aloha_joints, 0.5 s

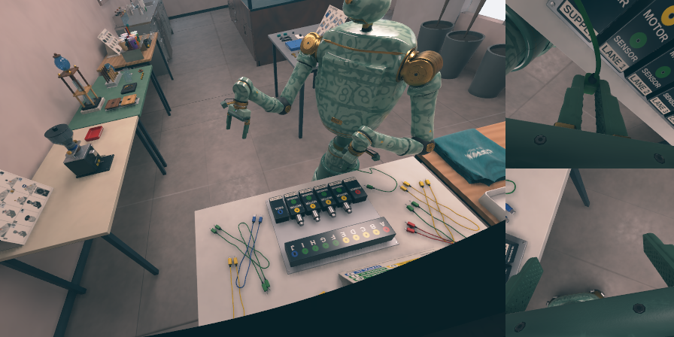R joints 38 4 8 101 123 148 112, 542 -309 309, 42 0 -91, 0 -100 0, 110. L joints 3 25 -27 129 88 -138 7, 280 151 150, 0 -21 -98, 100 1 0, 14. Torso joints 484. Base. Camera 1033 443 985, -40 -55 -73, -71 69 -13
[0.060, 0.433, -0.468, 2.248, 1.528, -2.403, 0.124, 0.13, 0.670, 0.076, 0.144, 1.757, 2.139, 2.581, 1.951, 1.00, 0.484, 0.000, 0.000, 0.000]

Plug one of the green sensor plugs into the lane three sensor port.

[0.618, 0.363, -1.088, 1.947, 1.670, -2.626, 0.341, 0.00, 0.669, 0.076, 0.145, 1.758, 2.140, 2.581, 1.950, 1.00, 0.484, 0.000, 0.000, 0.000]
